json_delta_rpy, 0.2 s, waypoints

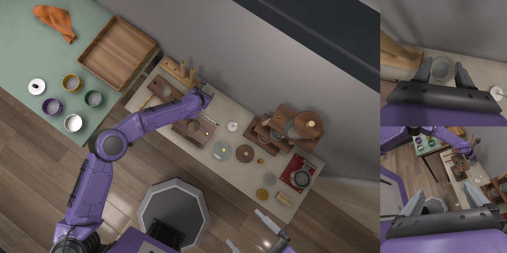R 328 -124 1214, 23 70 -67, 94 -33 -2, 94. L 729 155 831, 62 -9 -78, -14 -99 0, 54. Base. Camera 428 89 1794, 13 6 -99, 45 -89 0

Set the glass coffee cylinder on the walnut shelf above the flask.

{"right": {"position": {"x": 0.1, "y": -0.1, "z": 0.0}}, "left": {"position": {"x": 0.0, "y": 0.2, "z": -0.4}, "grip": 0.47}, "base": {"forward": -0.1, "left": 0.0, "turn_left": 0.0}}
